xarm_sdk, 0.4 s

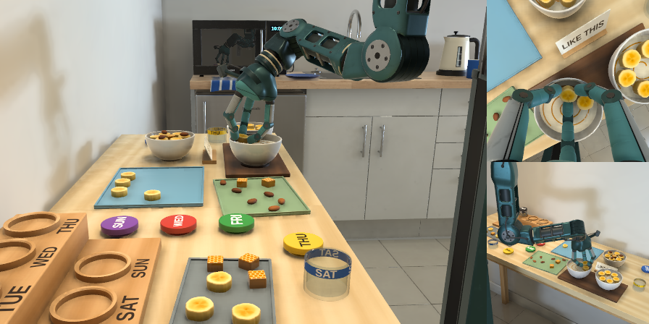R 390 -125 899, 28 -5 -96, -62 -77 -14, 25, tips 0 -20 152, 18 10 152, -18 10 153. Base. Camera 104 850 1109, 27 -93 -26, -96 -28 0
arm.set_servo_cartesian([390.1, -125.1, 898.6, -171.7, -14.1, -41.0])
arm.set_gripper_position(141)
arm.move_thumb(0.0, -20.5, 152.3)
arm.move_index(18.0, 10.4, 152.2)
arm.move_middle(-17.7, 10.2, 152.5)
base.move(0.0, 0.0, 0.0)

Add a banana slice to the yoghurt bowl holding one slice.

arm.set_servo_cartesian([390.4, -125.6, 898.7, -171.7, -14.1, -41.0])
arm.set_gripper_position(175)
arm.move_thumb(0.0, -23.2, 152.3)
arm.move_index(20.0, 11.4, 152.2)
arm.move_middle(-19.7, 11.2, 152.5)
base.move(-0.1, 0.0, 0.0)
